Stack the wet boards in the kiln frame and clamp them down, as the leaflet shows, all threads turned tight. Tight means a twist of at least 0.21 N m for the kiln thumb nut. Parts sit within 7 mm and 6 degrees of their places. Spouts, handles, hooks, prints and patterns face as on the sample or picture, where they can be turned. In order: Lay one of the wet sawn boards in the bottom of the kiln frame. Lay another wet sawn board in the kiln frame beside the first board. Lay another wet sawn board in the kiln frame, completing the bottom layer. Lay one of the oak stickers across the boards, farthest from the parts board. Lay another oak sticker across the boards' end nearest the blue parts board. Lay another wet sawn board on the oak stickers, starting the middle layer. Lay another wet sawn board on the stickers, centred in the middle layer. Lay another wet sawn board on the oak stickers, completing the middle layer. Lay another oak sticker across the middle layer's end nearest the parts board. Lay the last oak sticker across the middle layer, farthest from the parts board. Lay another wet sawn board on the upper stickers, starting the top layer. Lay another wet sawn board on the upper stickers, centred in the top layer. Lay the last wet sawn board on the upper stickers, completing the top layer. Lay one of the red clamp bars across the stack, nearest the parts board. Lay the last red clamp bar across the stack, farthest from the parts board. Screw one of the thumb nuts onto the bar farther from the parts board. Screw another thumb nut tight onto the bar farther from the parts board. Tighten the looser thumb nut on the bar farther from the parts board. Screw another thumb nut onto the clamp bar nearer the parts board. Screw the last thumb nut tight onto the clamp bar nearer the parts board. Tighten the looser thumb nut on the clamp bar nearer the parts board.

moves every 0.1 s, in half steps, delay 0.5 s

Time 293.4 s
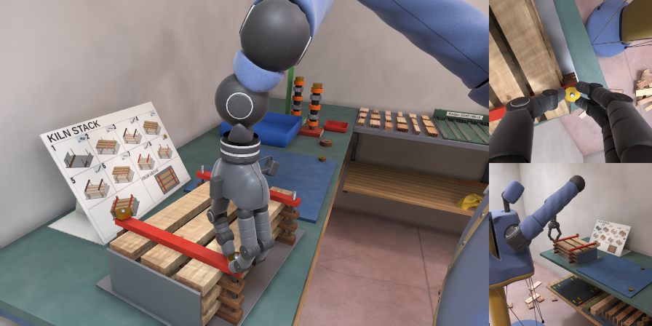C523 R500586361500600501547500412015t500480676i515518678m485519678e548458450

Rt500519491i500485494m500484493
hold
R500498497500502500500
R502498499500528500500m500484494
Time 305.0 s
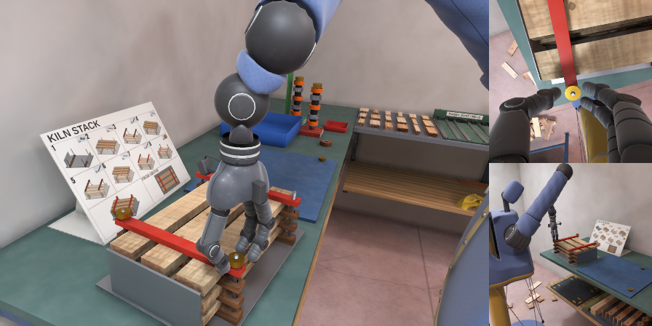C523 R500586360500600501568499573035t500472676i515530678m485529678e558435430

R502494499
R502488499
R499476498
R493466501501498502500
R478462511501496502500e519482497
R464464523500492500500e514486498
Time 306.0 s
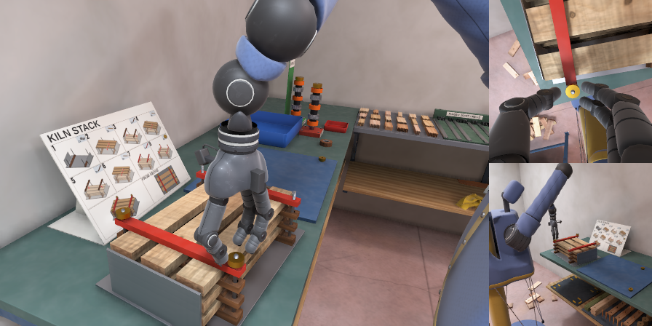C523 R497580361499600501567500574034t500471676i515528678m485528678e561432430

R413502549500482500500
R411502547501482502500
R411502547501482502500e462536490
R411504547501484502500e456550504
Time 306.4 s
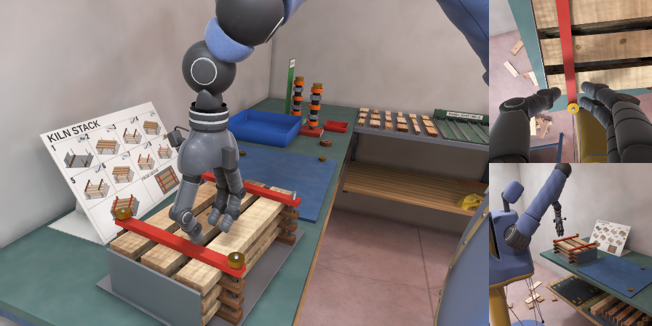C523 R482576370500600500559500581034t500471676i515528678m485528678e560433429

R413504549501484502500e454560514
R418504546501486502500e454562514
R432502537503488503500e459556511
R448500529503490503500e467546507
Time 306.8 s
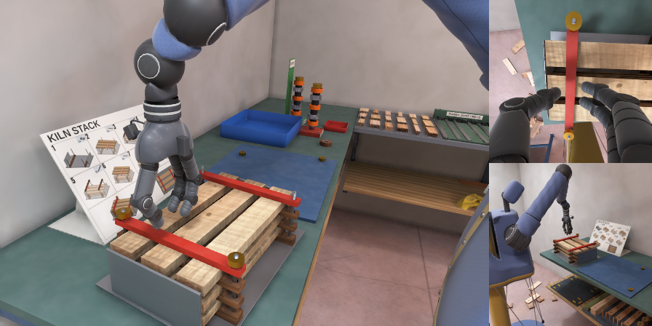C523 R463577381501600500548499588034t500471676i515528678m485528678e554438426

R469500516501494502500e477534507
R485498507e484524506
R496498501e493516504
hold
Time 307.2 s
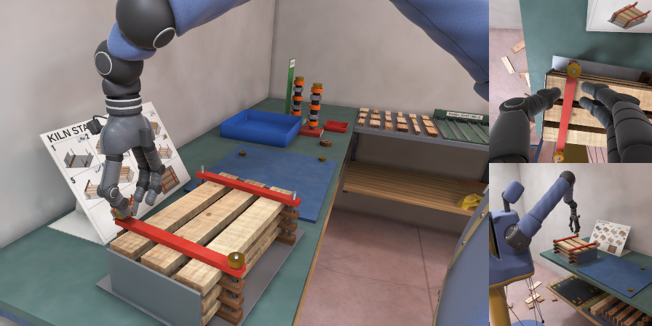C523 R445578390501600500538499592034t500471676i515528678m485528678e545450429

hold
hold
hold
hold
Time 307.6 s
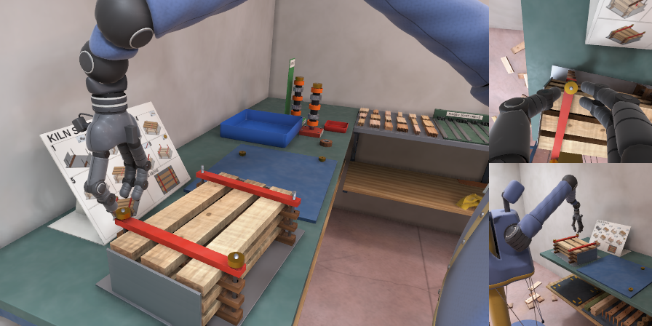C523 R440578393501600500536499593034t500471676i515528678m485528678e542455430

hold
R503506497
R502514496
R502524496
R500530497t500504500i500496500m500496500
R500526497t500505500
R502516499i500495500m500495500
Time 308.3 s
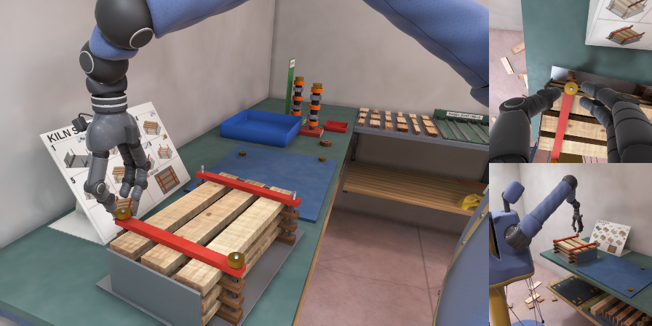C523 R440578393500600501536499593034t500471676i515528678m485528678e542455430

Rt500505500i500495500m500495500
Rt500505500i500495500m500495500
Ri500495500m500495500
Rt500499500i500499500m500495500
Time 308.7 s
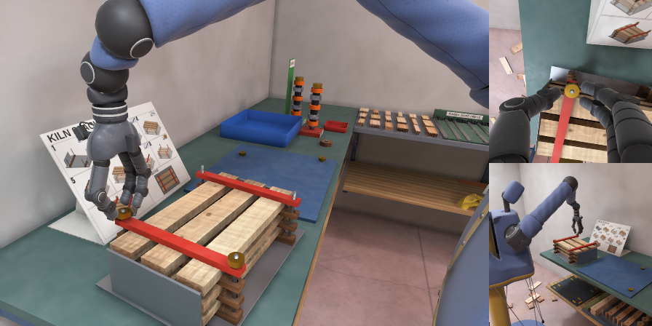C523 R440584393500600501536499593030t500473676i515526678m485526678e540458431

R500498497500506500500t500505498i500496499m500497499
R500498497500540500500t500513494i500490496m500491496
R499498496500578500500t500522491i500484494m500485494
R499498498501596502500t500521491i500483493m500483493
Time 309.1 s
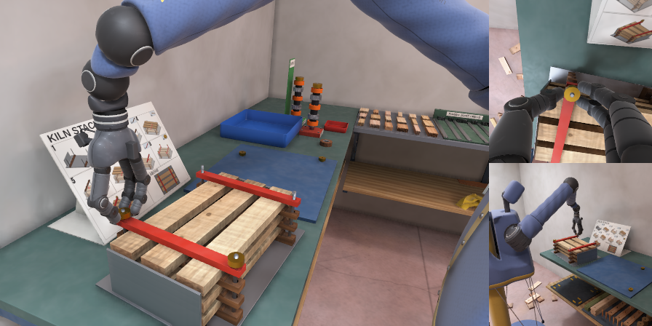C523 R440586393500600501536499593020t500478677i515521678m485521678e540459431

R500498500501600502500
R500498500500600500500
R500498500500600500500
R500498500500600500500
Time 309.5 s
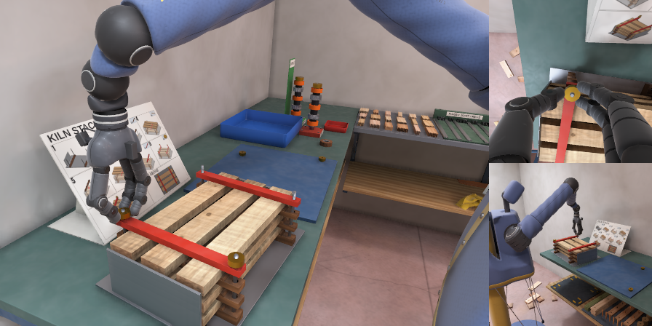C523 R440586392500600501553499585017t500480676i515520678m485520678e538462434

R500498500501594502500e489538520
R502498499501560502500
hold
hold
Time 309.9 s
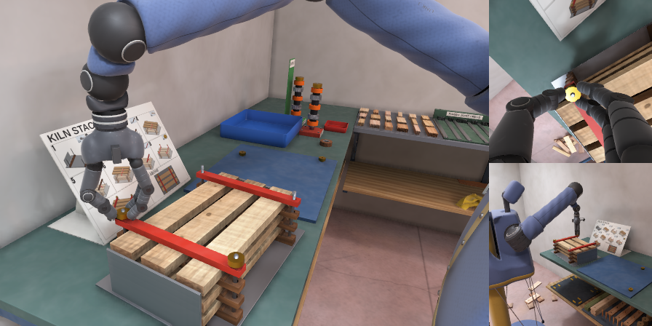C523 R440586393500600500596499527016t500481675i515520678m485519678e536471441

hold
R502498499500544500500
R503498500500588500500
R503498500500602500500
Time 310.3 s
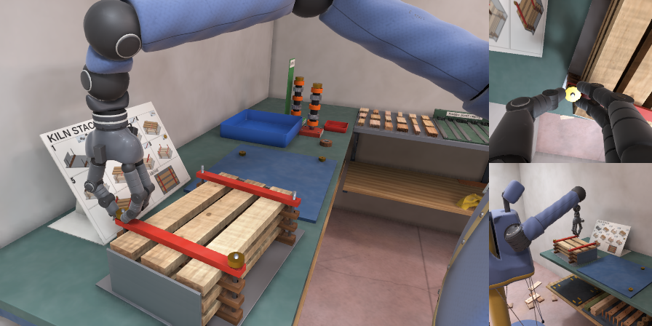C523 R440586393500600501596500473016t500481676i515520677m485519677e535476444

R503498500500600500500e492534512
R503498497501572502500
R503498497501532502500
hold
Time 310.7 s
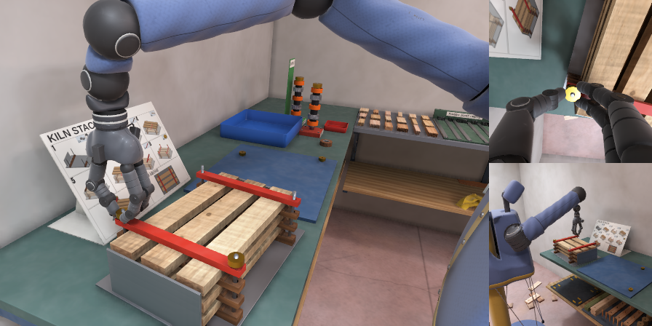C523 R440586394500600501588500453016t500481676i515520677m485519677e534479446

R500498497
R500498497500502500500
R503498497500530500500
R503498497500570500500
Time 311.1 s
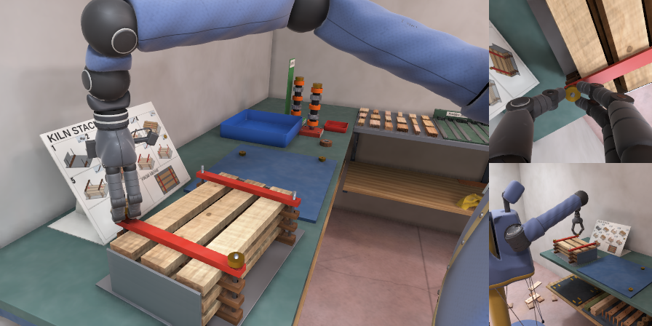C523 R440586394500600501547501412016t500481676i515519677m485519677e533483449

R503498497500592500500
R503498497501598502500
R503498497501586502500e493522504
R502498496500550500500
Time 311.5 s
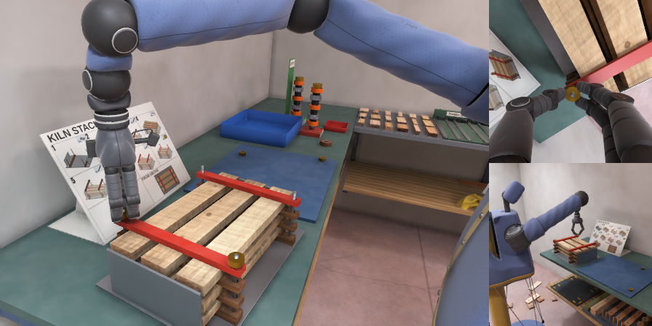C523 R440586394500600501544500410016t500481676i515519677m485519677e533484449

hold
hold
R502498496500542500500e499498496
R503498497501582502500e497500497
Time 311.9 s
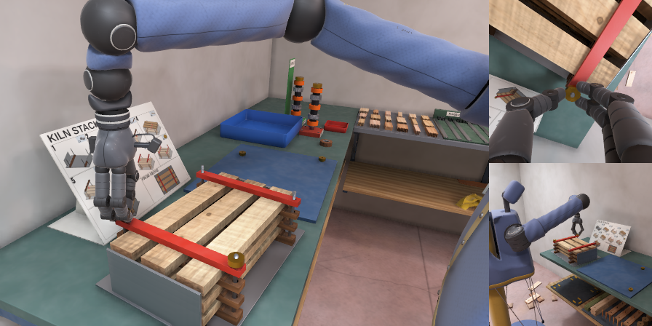C523 R441586394500600501480501402016t500481676i515519677m485519677e532490451

R502498496501598502500i500486495e496508498
R499498498501600502500i500490496m500480492e497506497
R497498503500580500500i500493497m500478492e497504497
R497496503500544500500
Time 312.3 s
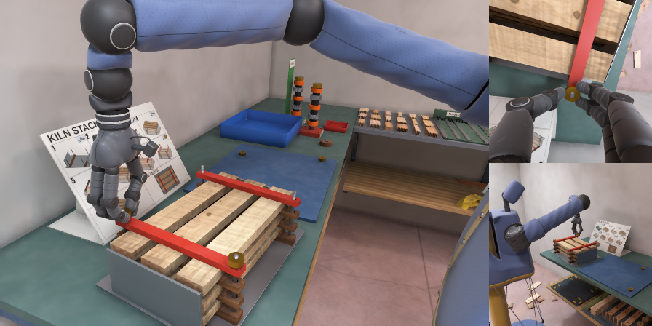C523 R441586394500600500465500406016t500480676i515519677m485519677e532490451

hold
hold
Rt500517493i500495498m500483494
Rt500507498i500498499m500493498
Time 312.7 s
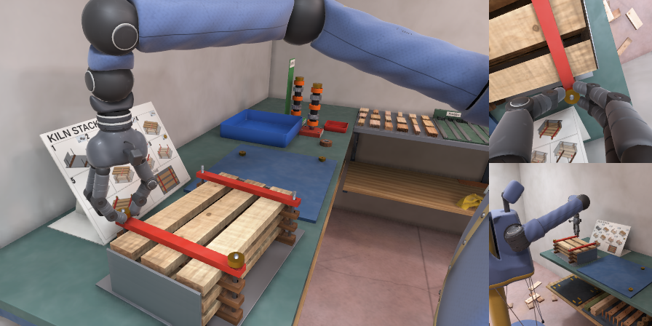C523 R442586393500600501414501450015t500480676i515514676m485522678e532490451

Rt500499500i500501500m500501500
Rt500498500i500502500m500502500
R498498504t500497500i500504500m500503500
Rt500497499i500505500m500504500
Rt500496500i500510501
Rt500496500i500512502m500502500
Ri500511502
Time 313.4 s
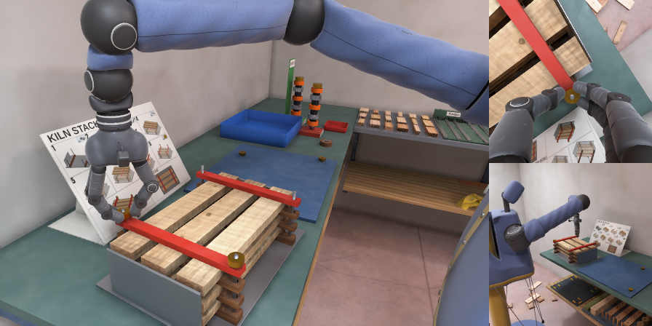C523 R442586393501600500409501459018t500478677i515514676m485523678e532490451

Ri500506501
R503498497500498500500i500500501
R500498497500480500500i500498500e504474486
R499498498500456500500e511440472
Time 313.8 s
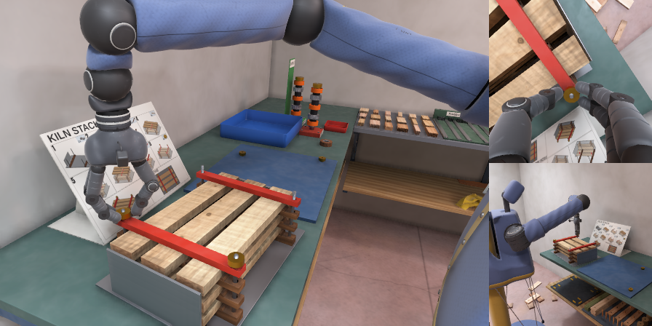C523 R441586393500600500408501460027t500474676i515521676m485527678e532490451

R499494496500434500500e516414457
R502494499500422500500e517422459
R501496502500418500500
R498498501500418500500t500503500i500497500m500496500
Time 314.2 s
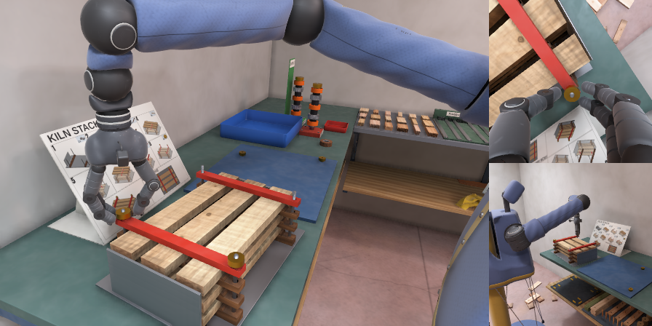C523 R441586393500600500409501458033t500472676i515528678m485527678e533488451

R498498501497426500500t500505500i500495500m500495500
R500496500498440501500m500495500
R502496499500464500500t500505500i500495500m500495500
Rt500505500i500500501m500495500
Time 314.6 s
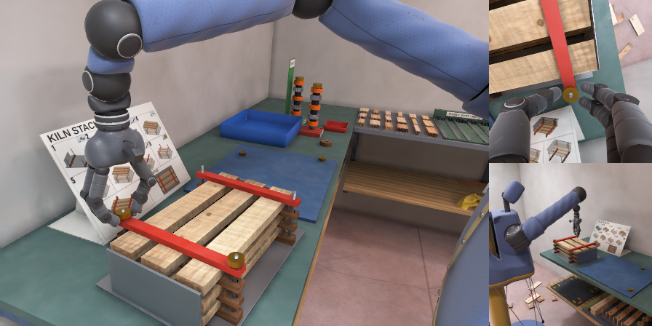C523 R441586393501600501441501420032t500472676i515527678m485527678e536472443

Rt500505500i500501500m500495500
Rt500499500m500494500
R502498499500504500500t500507497i500494498m500494498
R503498497500530500500t500515494i500487496m500489495
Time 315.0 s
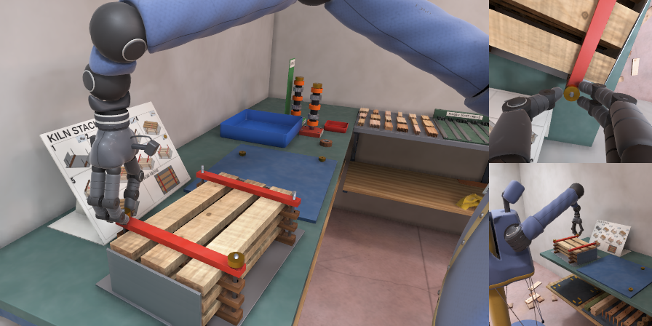C523 R440586394500600500486501401024t500476676i515523678m485522678e537468440

R504498499501560502500
R504498499501576502500i500491497
R504498499500576500500t500516493i500490497m500488495
R502498499500552500500t500519492i500489496m500484494
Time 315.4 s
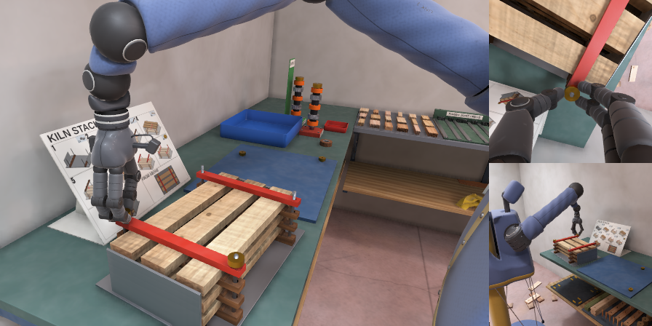C523 R440586394501600501488501401021t500478677i515523678m485519679e537468440

Rt500520491i500489496m500479492
R497498503500506500500t500521491m500478492
hold
Rt500517493i500493497m500482494
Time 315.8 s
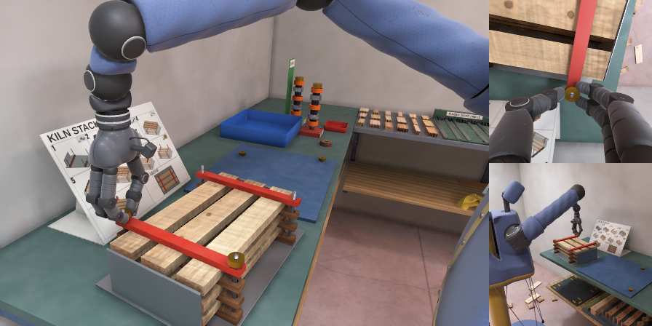C523 R441586394500600501448501414018t500479676i515518677m485521678e536475445

Rt500506498i500497499m500493498
Rt500499500i500501500m500501500
Rt500498500i500502500m500502500
Rt500497500i500503500m500503500
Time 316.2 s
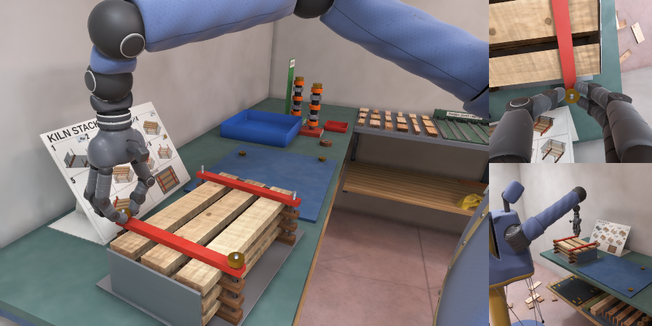C523 R442586393500600500436500424016t500480676i515516677m485522678e535476446

Rt500496500i500503500m500504500
Rt500494500i500507500m500504500
Ri500509500
Ri500509500
Ri500504500
Ri500500501
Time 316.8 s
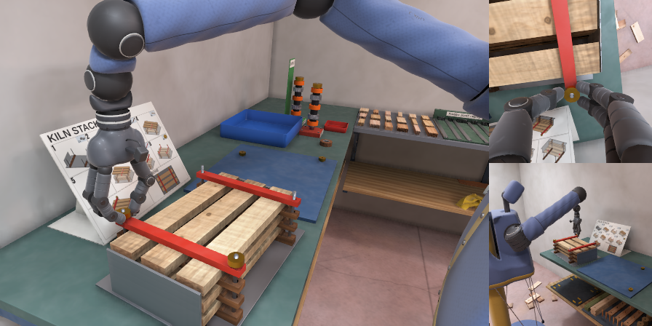C523 R441586394501600500435500424023t500477676i515520677m485524679e535476446

hold
hold
R502494496i500499500
R503488497e499492493
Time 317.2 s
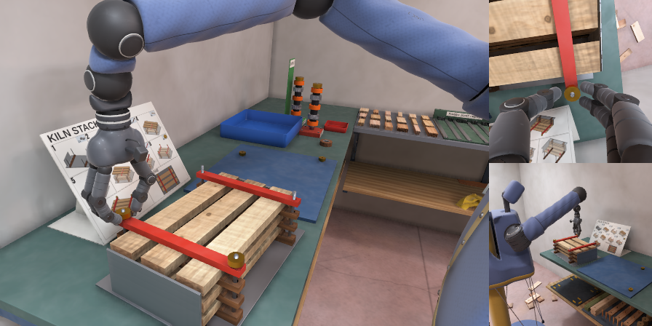C523 R441586394500600500435501424034t500471676i515529677m485528679e535476446

R503476500e507472486
R507464505500498500500e515458484
R517458517500492500500e523460502
R530462532500488500500e531468526
R547476552500482500500e539474551
R560492567500476500500e549478566
